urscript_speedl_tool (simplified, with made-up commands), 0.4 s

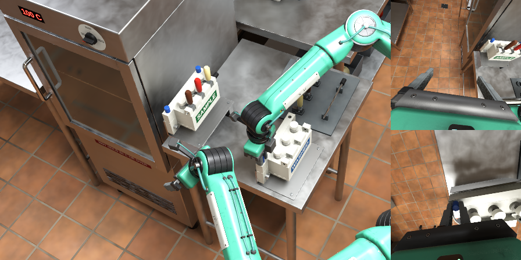R -4 1416 915, 1 100 0, 54 0 84, 16. L -215 1232 778, -49 77 42, 65 0 76, 110. Camera 2398, -12 80 59, 99 15 0

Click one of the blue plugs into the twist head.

right: speedl(in_tool([-0.001, 0.001, -0.002, 0.01, 0.00, 0.00]), a=5)
right: rq_move(171)
left: speedl(in_tool([0.000, 0.001, -0.001, 0.00, 0.00, 0.00]), a=5)
left: rq_move(0)
